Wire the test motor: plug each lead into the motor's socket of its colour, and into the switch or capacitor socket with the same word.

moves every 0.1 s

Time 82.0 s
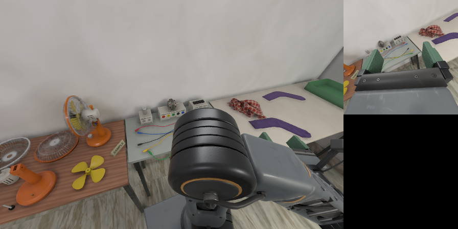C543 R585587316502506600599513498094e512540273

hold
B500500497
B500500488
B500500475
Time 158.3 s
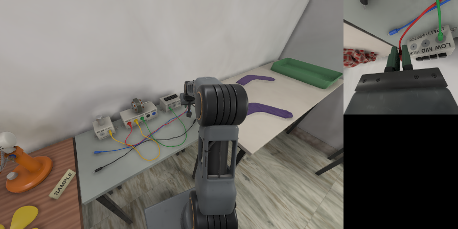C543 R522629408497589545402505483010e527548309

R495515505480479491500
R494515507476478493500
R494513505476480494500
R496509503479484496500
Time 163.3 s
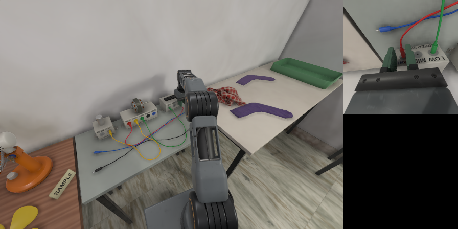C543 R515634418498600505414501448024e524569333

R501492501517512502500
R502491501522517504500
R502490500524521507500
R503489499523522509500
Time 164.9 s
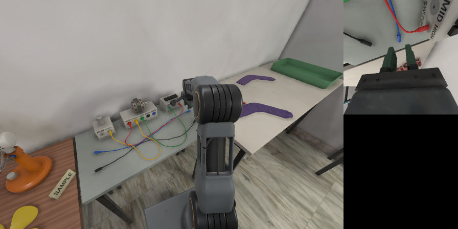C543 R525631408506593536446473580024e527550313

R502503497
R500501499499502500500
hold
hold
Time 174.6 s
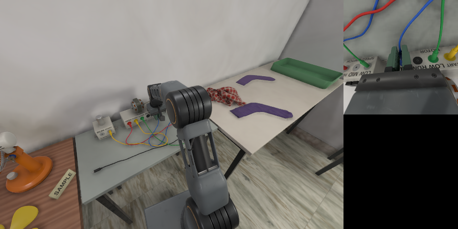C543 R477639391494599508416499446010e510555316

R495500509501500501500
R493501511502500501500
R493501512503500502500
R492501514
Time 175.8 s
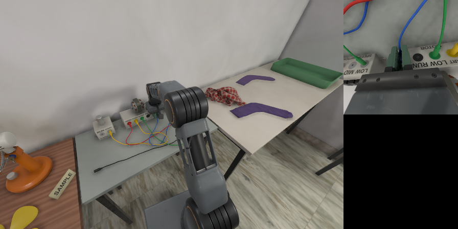C543 R475639393494599508416499445010e509557318

R500500499
R501500499
hold
hold
R500500500499500500510
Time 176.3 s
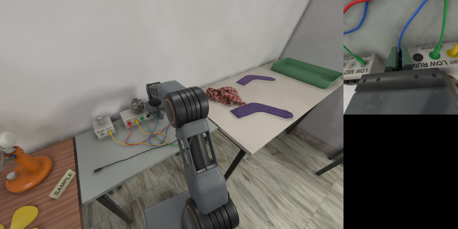C543 R475639393494599509416500446010e509556317

hold
R500500500
hold
hold
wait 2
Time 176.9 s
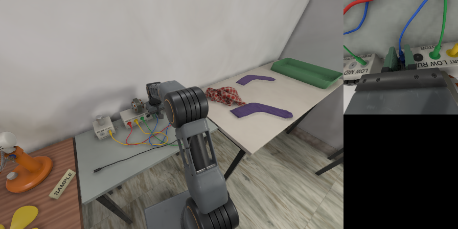C543 R475639393494599508416499446020e509556318

R502493498
R505486497501501501503
R507483497505504502500
R508485499509509504500
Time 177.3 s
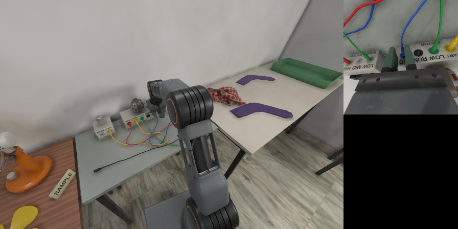C543 R477634392492599513414500449020e511554314

R512484501513515506500
R518481502517520509500
R524480503517524512500
R529481505515526514500
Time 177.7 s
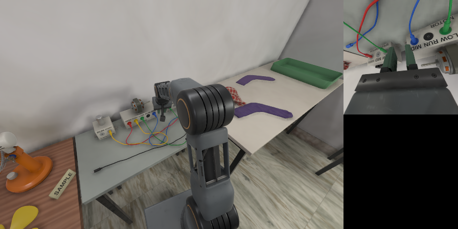C543 R485626394486592538403495477023e517546304

R534485510511528513500
R537489514506529513500
R538494517502530513500
R539499519499530512500
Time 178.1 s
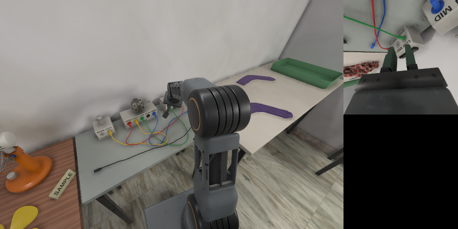C543 R501622400489586550405477519023e522544299

R539504519496530511500
R539508517494530510500
R538512514492531509500
R536514511490530507500
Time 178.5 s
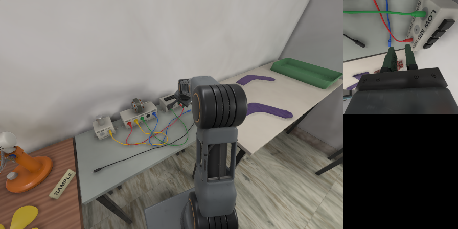C543 R517626407498590544426469560023e525547306

R531515508490526505500
R525513505492521504500
R517509503495515502500
R511506502497509501500
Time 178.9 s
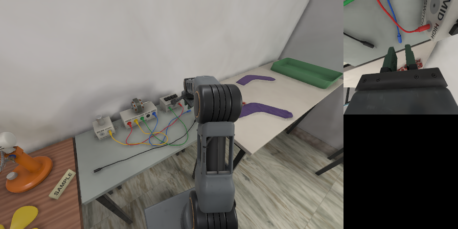C543 R526631409504594534447474581023e527551314

R505503501
hold
hold
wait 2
R499503502497500500500
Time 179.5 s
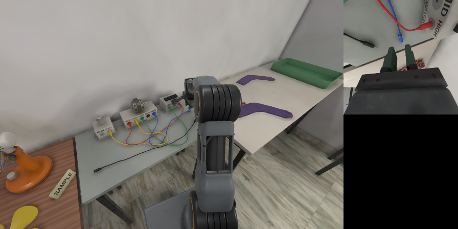C543 R527631409504594533448474582023e527551315

R499507505494500500500
R498513508489500500500
R497517509486500500500
R497520508485500500500
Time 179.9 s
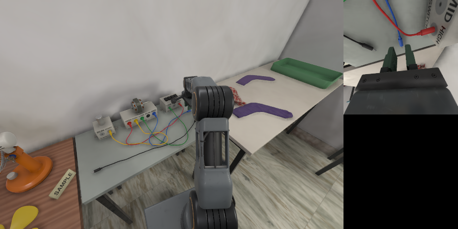C543 R526636412504598519448486584023e527558323

R498520504486500500500
R499518502490500500500
R500516501494500500500
R500513500
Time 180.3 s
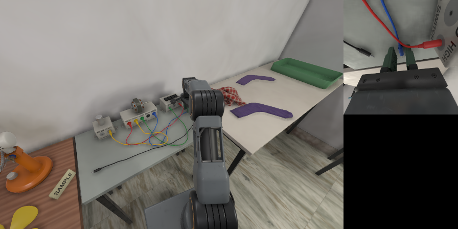C543 R525644413505600504448499585023e527566331

R500511499
R500507500
hold
hold
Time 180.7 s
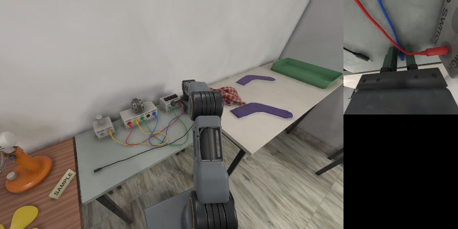C543 R525647413505600504448499586023e527567332

hold
R500500500500500500477
hold
hold
hold
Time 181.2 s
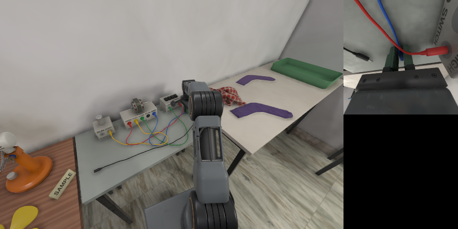C543 R525647413505600504448499586011e527567332

hold
hold
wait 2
R500493499
R499487499501499500500
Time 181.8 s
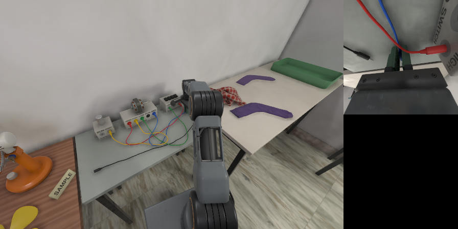C543 R525645413505600504448499585010e527567332

R499486500505495500500
R499489501510491500500
R499487502516485500500
R498484502520481499500
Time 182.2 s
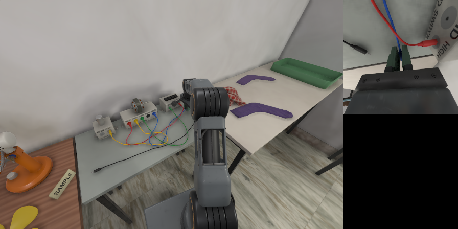C543 R525640413502598522435485574010e527560326

R497481501522478497500
R497480500521477494500
R496479498517475491500
R494479495513475489500
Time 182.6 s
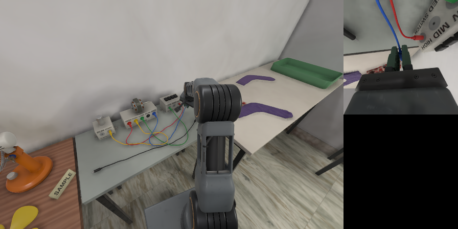C543 R523632413499588548412476542010e527551314

R493482492508476488500
R492486489503477488500
R490493487500477488500
R488499486498478488500
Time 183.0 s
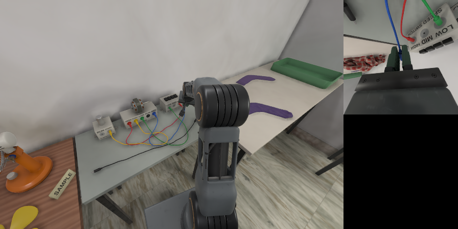C543 R520627408496586552401491509010e527547307

R487505488495478489500
R486509492491478489500
R487513497486478490500
R488515500483477491500
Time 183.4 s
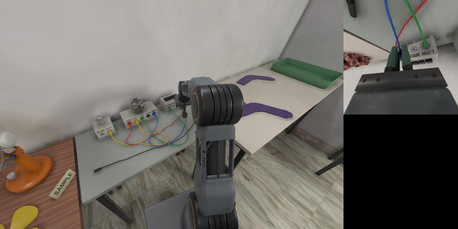C543 R514631405495593537403504476010e525548309

R490515503480477493500
R492513504480479494500
R494510504483483496500
R496507503487488499500
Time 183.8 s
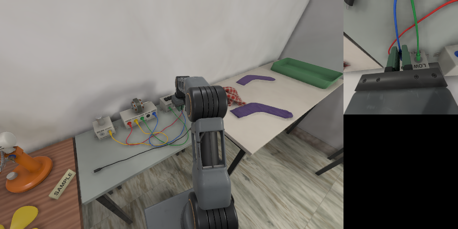C543 R511636406495599510414501449010e523557321

R496505504493493500500
R497506505
R498504504
hold
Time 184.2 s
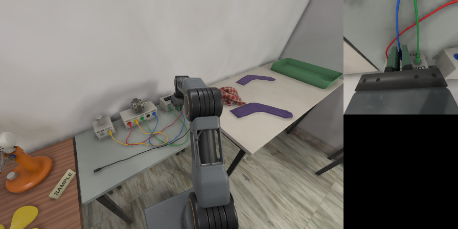C543 R510638408495600506416499445010e522560326

hold
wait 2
R498502503
R496504506
R495504508
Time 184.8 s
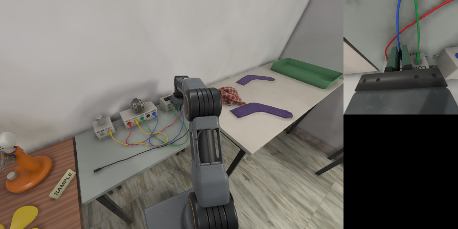C543 R509638409495600506416499446010e522562327

R495502507
R495500508
R495500508
R494500510502500501500
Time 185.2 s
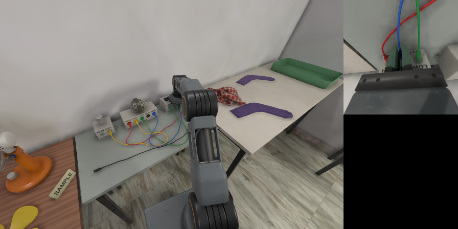C543 R507639412495600505416499445010e521565330

R493500511
R493500512503501502500
R492500514
R492500512504500502500
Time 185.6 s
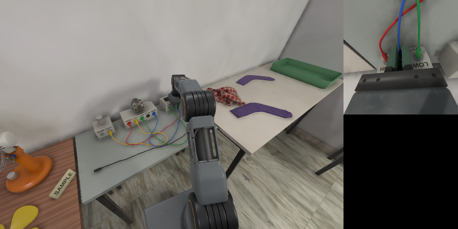C543 R505639415494600505416498446010e520567332

R492500513
R492501513
hold
R492501513
hold
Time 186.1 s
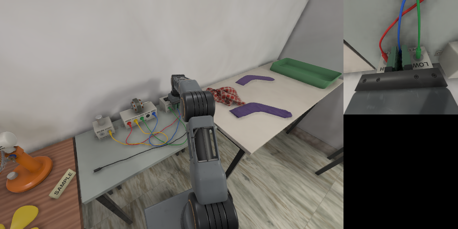C543 R505639415495600505416498445010e520567333

hold
R494500509504500501500
R497500505503500501500
R499500502502500501500
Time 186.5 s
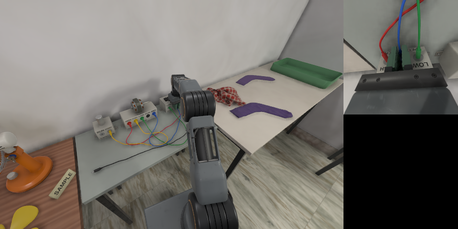C543 R506639414495600505416499445010e520567332

R500499500501500500500
R500499499
hold
R500499499500500501500
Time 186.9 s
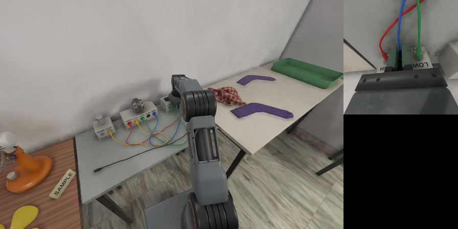C543 R506639414496600506416500446010e520566330

hold
hold
R500499500500500500510
R500499500
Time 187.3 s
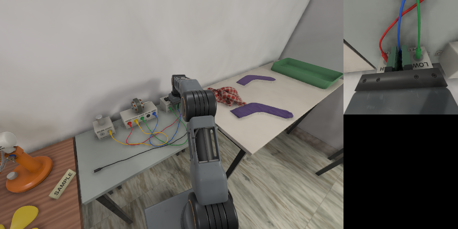C543 R506639414495600506416499446010e520566331

hold
R500499500
hold
hold
hold
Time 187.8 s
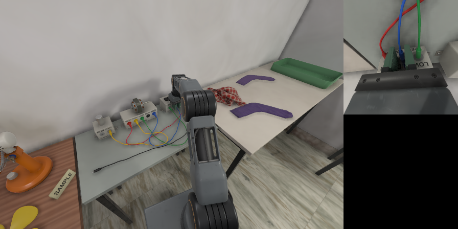C543 R506639414495600506416499446020e520566331

hold
R501493498500500500504
R503486496
R504484496504502500500
R504488497510506501500
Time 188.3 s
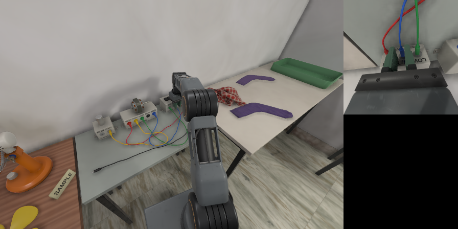C543 R507635413495600508415500447021e521563328

R506486497517510502500
R509482496522514504500
R512478492524517506500
R516478488522519508500
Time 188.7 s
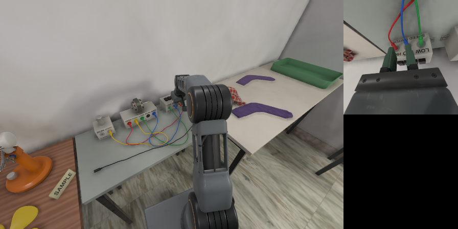C543 R510628411494593537407508465024e523551314

R520482483514521509500
R523488479507522510500
R526496476502522510500
R528502473498523510500
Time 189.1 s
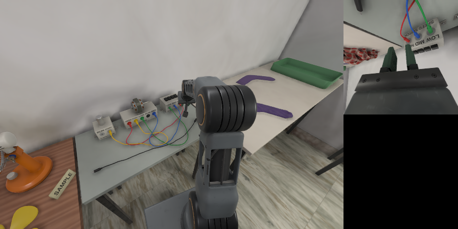C543 R520622403496586551400498497024e527544301

R529509472493525509500
R528514472490526508500
R524516476490523506500
R519515481492519504500
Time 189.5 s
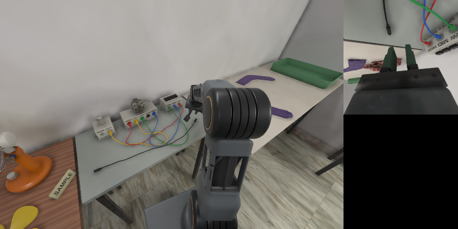C543 R531627391503591541406488533024e529542296

R513511487496513502500
R508508492498507501500
R504503496499503501500
hold
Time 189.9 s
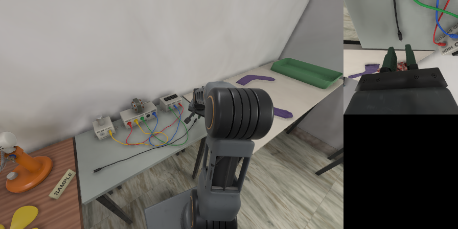C543 R535631387505593536412487546024e530542296

R500500500
hold
hold
R499504502497500500500
R499508503494500500500
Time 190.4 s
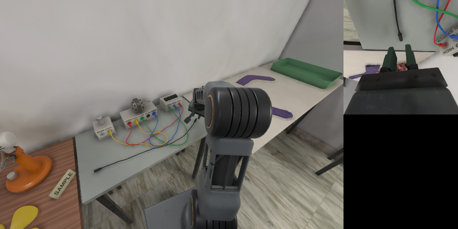C543 R535632388505594534412489546024e530542297

R499515506490500500500
R499519506487500501500
R498521505486500501500
R499520503487500501500
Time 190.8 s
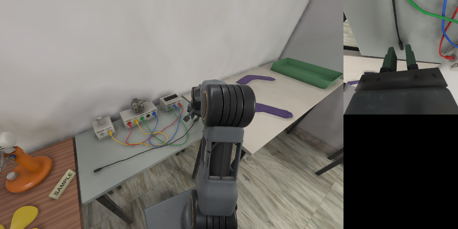C543 R535639390505599516412496547024e530547307

R499518501491499501500
R500516500495500500500
R500513500498500500500
R500511500
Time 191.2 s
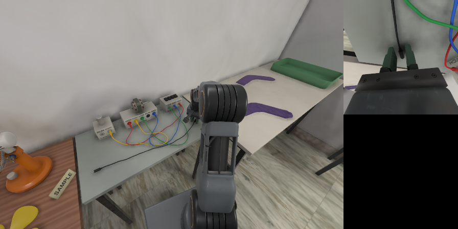C543 R535646390504600509412499547024e530551314

R500507500
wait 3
R500499500500500500476
hold
hold
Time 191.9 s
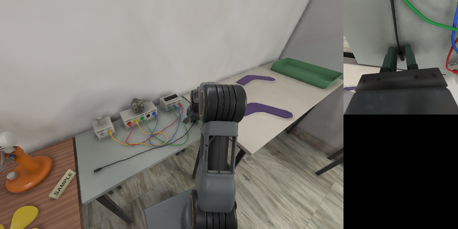C543 R534647390504600509412499547024e530551314

hold
hold
hold
hold
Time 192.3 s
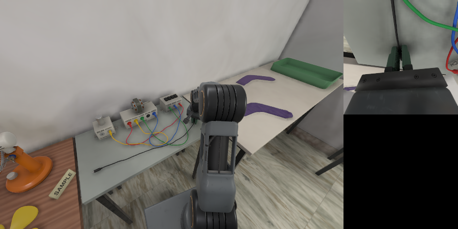C543 R534647390504600509412499547009e530551314

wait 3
R498494500
R496486499501499500500
R493479499506495501500
R491476499512491501500
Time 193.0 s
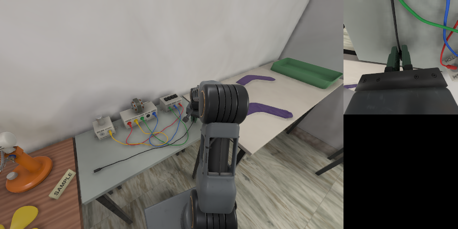C543 R533642390503599513410497544010e530549311

R486473499516488501500
R480472498518486500500
R474474497517485499500
R470479495515486498500
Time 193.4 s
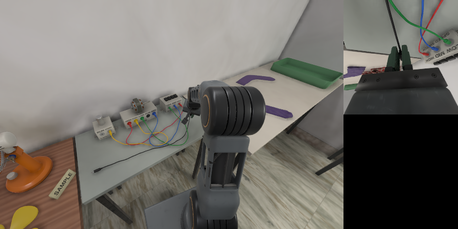C543 R525631389498593537404489525009e528543297

R466486493512485498500
R460491491509484497500
R451496488505481496500
R442501485501478496500
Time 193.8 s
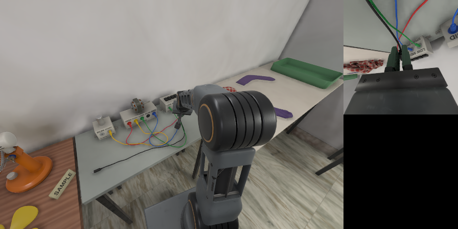C543 R508626385492587548400491500009e525540289

R440503484496476497500
R442505484491476498500
R449508488486478500500
R458511493482480501500
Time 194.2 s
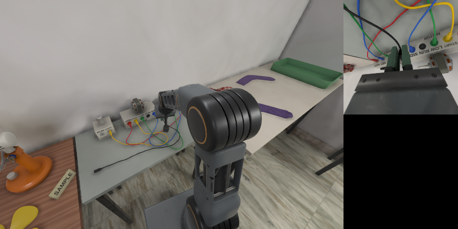C543 R485628379481592534406493468009e521542292

R466514500480482503500
R473515505480484504500
R481515508482487504500
R488513508486490504500
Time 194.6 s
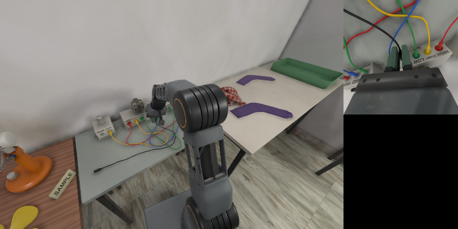C543 R473634379473596502416477451009e515549308

R492510507492494503500
R495507507
hold
hold
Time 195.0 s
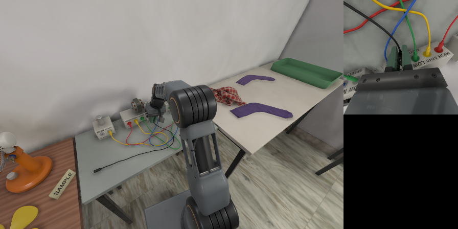C543 R470637382470595494420471448009e513553314

R500500500
hold
hold
hold
R499502502
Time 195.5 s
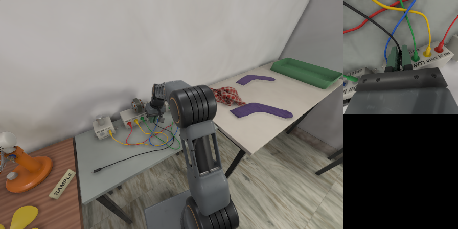C543 R470637382470595494419472448009e513553314

R497504505
R495504507
R495503507
R495501508
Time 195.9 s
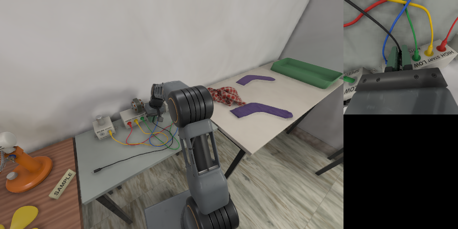C543 R469639385470595494419472448009e511555316

R495500508501500500500
R495500509501501501500
R494500511502501502500
R493500512503501502500
